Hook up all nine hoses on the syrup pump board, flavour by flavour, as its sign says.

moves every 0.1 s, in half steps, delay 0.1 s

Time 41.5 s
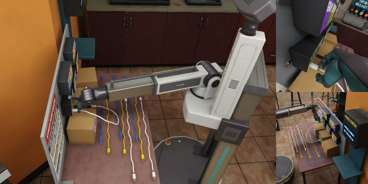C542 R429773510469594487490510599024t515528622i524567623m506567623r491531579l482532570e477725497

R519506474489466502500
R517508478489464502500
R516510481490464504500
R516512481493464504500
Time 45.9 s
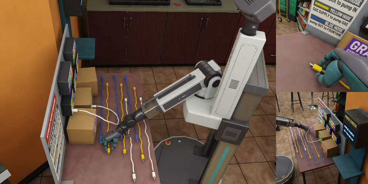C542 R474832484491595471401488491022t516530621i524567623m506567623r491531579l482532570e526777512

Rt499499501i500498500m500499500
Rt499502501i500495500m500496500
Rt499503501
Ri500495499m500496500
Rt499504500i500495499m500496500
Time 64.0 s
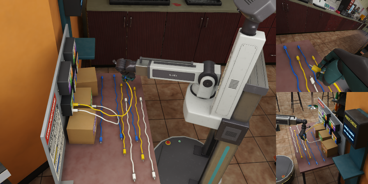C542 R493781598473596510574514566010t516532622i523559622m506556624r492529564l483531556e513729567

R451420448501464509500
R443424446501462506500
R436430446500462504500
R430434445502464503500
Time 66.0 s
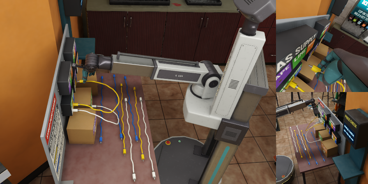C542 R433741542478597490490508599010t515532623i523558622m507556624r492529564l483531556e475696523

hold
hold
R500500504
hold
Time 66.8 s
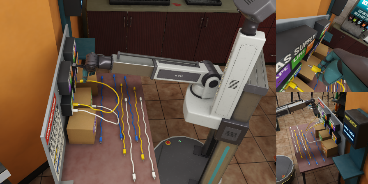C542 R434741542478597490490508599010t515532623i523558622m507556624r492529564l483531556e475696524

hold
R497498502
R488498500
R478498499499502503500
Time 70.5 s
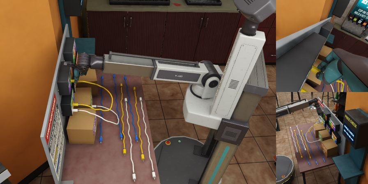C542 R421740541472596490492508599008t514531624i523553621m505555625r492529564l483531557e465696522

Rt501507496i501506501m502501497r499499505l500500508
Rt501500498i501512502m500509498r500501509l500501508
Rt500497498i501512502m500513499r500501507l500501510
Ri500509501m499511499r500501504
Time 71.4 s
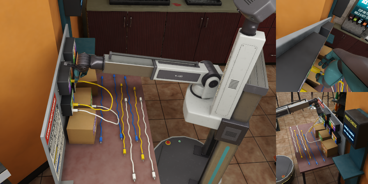C542 R421740541473596490492508599024t515528621i524567623m507567623r492531578l482532570e465696522

Rl500500501
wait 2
R502488503
R509474506
R532472518499502498500
R561482533501504497500
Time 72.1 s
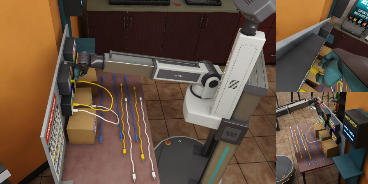C542 R423737542473596490492508599024t515528621i524566623m507567623r492531578l482532570e468692524

R580502545501506497500
R588522551500506496500
R587532557499512498500
R583530561497520502500
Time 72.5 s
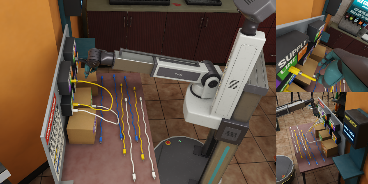C542 R438738550474596491496508600024t515528621i524566623m507567623r492531578l482532570e480694530

R582530567495526503500
R581532570494530506500
R578536569494534506500
R577540567495534503500
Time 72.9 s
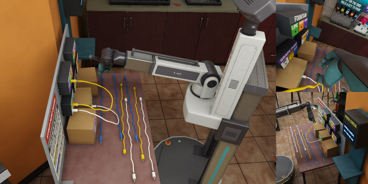C542 R459746566468595493517513598024t515528621i524566623m507567623r492531578l482532570e499702544

R575524548495526503500
R573498523496514505500
R564500512491496501500
R545524512486480492500
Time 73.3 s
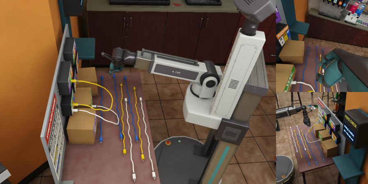C542 R473749574464593495531517594024t515528621i524566623m507567623r492531578l482532570e510704548

R529542513482472486500
R519546512482470486500
R515546509481470488500
R514548510480470491500
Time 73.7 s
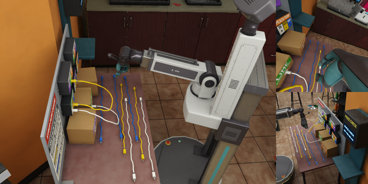C542 R482758576476594475513528595024t515528621i524566623m507567623r492531578l482532570e519709559

R511550510480468494500
R510552508480468494500
R509554506481468496500
R507554503481468500500
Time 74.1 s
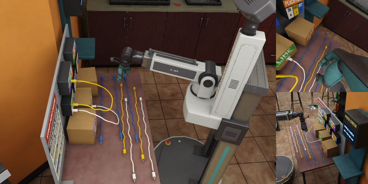C542 R485769576489590457492542590024t515528621i524566623m507567623r492531578l482532570e521717568

R506556501482468504500
R504556500483468506500
R502556496484468508500
R500558493483468511500
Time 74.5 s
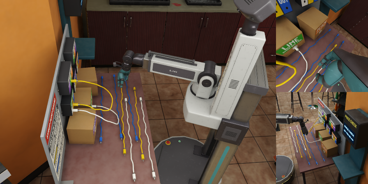C542 R487781575499583444469553579024t515528621i524566623m507567623r492531578l482532570e523727576

R499558491485468514500
R497556488487470517500
R496558482489472521500
R492556476490472522500
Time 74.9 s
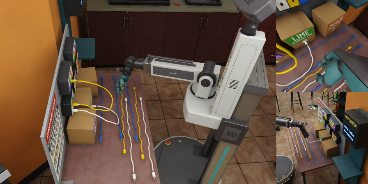C542 R486794572504576435445556562024t515528621i524566623m507567623r492531578l482532570e526740580

R490552473493472523500
R488550470495474526500
R487546464499476529500
R484544458502478529500
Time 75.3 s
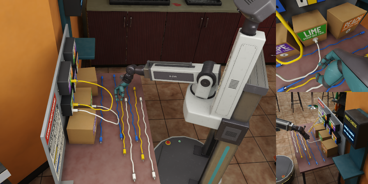C542 R484806566504574433424546546024t515528621i524566623m507567623r492531578l482532570e528753579

R481538455505478530500
R479532452507480531500
R478526450510482531500
R479524447513484532500
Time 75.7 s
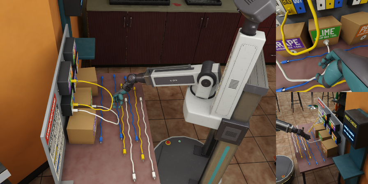C542 R480814555497577436409525534024t515528621i524566623m507567623r492531578l482532570e530762572

R478518445517486532500
R477514444519488531500
R475512440521488530500
R473508437522490528500
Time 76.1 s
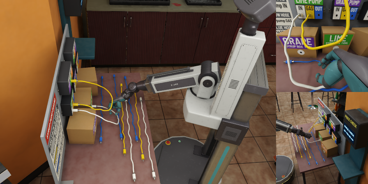C542 R474818544485583447403499526024t515528621i524566623m507567623r492531578l482532570e532768560

R469506427523490526500
R462502413521488522500
R456502407512486516500
R456502410504484510500
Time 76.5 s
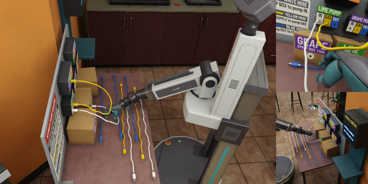C542 R468819529474587458404480517024t515528621i524566623m507567623r492531578l482532570e530771548

R465506428500486504500
R479510454498490501500
R488506477
R496502493
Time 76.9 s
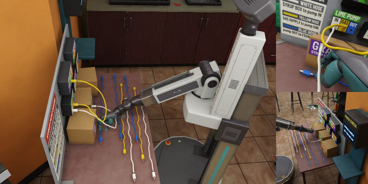C542 R461821513475587458403475507024t515528621i524566623m507567623r492531578l482532570e522774538

hold
hold
R497504488500504500500
R496512474500510500500
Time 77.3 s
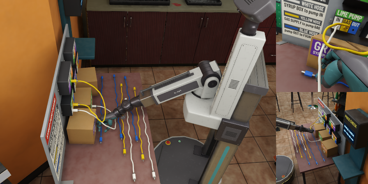C542 R460821512474587457403475507024t515528621i524566623m507567623r492531578l482532570e522775536

R495522470502512499500
R498528473502510499500t500500501
R498532485500506500500
R498532497
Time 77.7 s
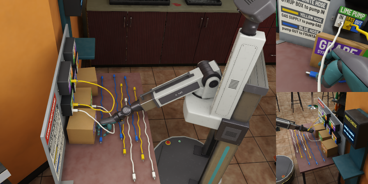C542 R460826506472587460404475514023t515529621i524566623m507567623r492531578l482532570e522778529

R500530500
R501524502
R499512503
hold
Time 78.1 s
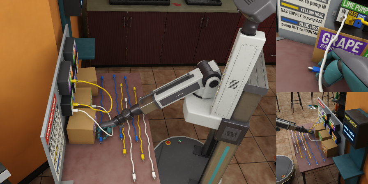C542 R460832506472587460404475514021t517531622i524566623m507567623r492531578l482532570e522784529

Rt497496501
Rt496495501
R497502499t496494501
Rt495493501
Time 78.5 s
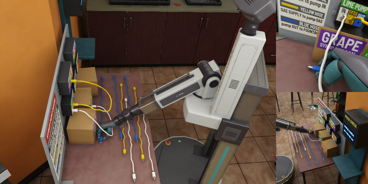C542 R460832506472587460404476514020t518532621i524566623m507567623r492531578l482532570e522784529

hold
Rt494492501
Rt493491502
Rt493490502
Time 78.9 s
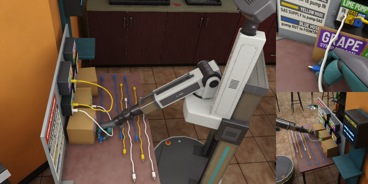C542 R460832506472587460404476514020t517532621i524566623m507567623r492531578l482532570e522784529

Rt493490502
Rt495493502i500499500m500499500
Rt497500501i500495500m500495500
Rt498501501
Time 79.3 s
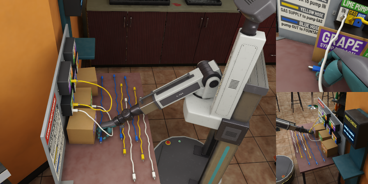C542 R460832506472587460404476514020t517532621i524566623m507567623r492531578l482532570e522784529

Rt498502501i500495499m500495500
Rt498502501i500496499
Rt498500500i499498500
Rt499507497i499495499m499494498r500500497l501500498
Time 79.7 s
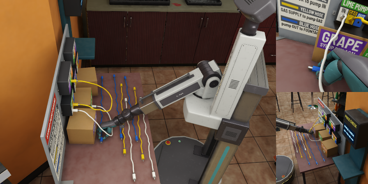C542 R460832506472587460404476514013t517535622i524562623m507563623r492531578l482532570e522784529

Rt499514494i498491498m499491496r500499496l502499496
Rt500516494i498490498m499490496r500499496
Rt500515494r500499496l502499496
Rt500516494i498490497m500490496r500499496l501499496
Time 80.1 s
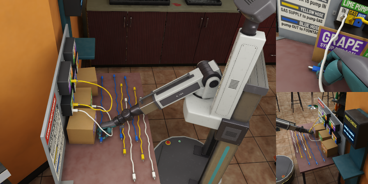C542 R460832506472587460404475514010t517536621i524560622m506561623r492530575l483531567e522784529

R498502501500502500500r500499496l501499496
Rr500499496l501499496
Rr500499496l501500497
R498500501r500499496l501500497
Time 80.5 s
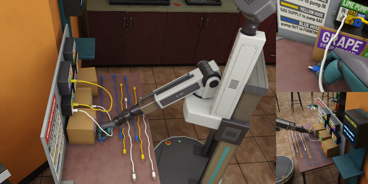C542 R460832506471587460404475515010t517536621i524560622m507561623r492529570l484530561e522784528

R499494503506498501500r500499496
R503486508509496504500r500499496l500501498
R507472515515496505500t500514495i499492498m499492497
R513462520521496503500t500511496i499494499m499494498r500500497l500501499
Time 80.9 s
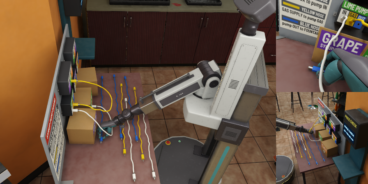C542 R460830507471588464404473512010t517535621i523560622m507561623r492528567l484530558e523781529

R515462524523496502500
R514468527522500501500i499493498m499493497
R511474529519502500500t500512496r499501498
R510476531518502498500t500514495i499492498m500492497
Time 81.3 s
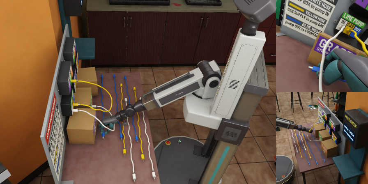C542 R463823512470592477405470505010t516535622i524560622m506561623r492528565l483531557e527773529

R512474535517506497500t501516493i498491497m500491496
R515470547521514492500t501517493m500490496r500501498
R515470554519520486500
R513470551513524480500t501517493
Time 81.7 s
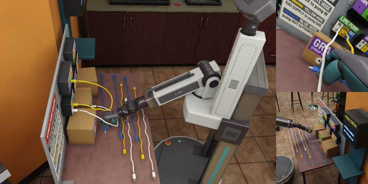C542 R467817521473596492404474507009t516535621i523559622m507560623r492529564l483531557e530765530

R510472543507526477500
R510470531500526477500
R510464520495526477500
R509456511492526479500
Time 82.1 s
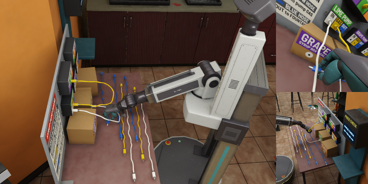C542 R470810529489599498404489526009t516535621i523559622m507560623r492529564l483531557e526754530

R510446501490528480500
R512436493489528483500
R511430484490528485500t501506497
R513422475493528488500t499491504i501509502m500505503r499500506l500500507
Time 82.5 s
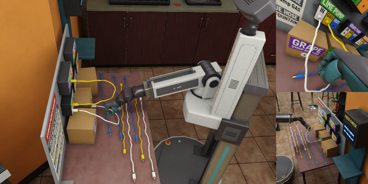C542 R473798528501600492411505545000t516545618i522555621m506553620r492529564l483531557e523740526

R512426474493522493500t499494504i501506502m500502503r499502514l499501514
R506448480495514496500t499496504i501504502m500500503
R503470489t499501502m500497501
R500488496499502498500t500504500i500498499m500495500l500501503
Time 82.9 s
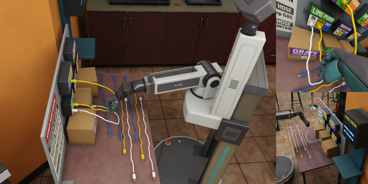C542 R476785523505599487419511557004t515539622i523561623m506555623r492530576l482531568e522731522

Rt500505500i500496499m500494500
R499500503t500503500i500498500m500498500
R499500503i500501501
Ri500501500m500500499
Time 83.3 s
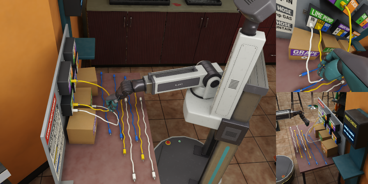C542 R476783522505599487419512558000t515542623i523558622m506551624r491531579l482532570e522729522

Ri500498500
hold
Ri500501500
Ri500499500
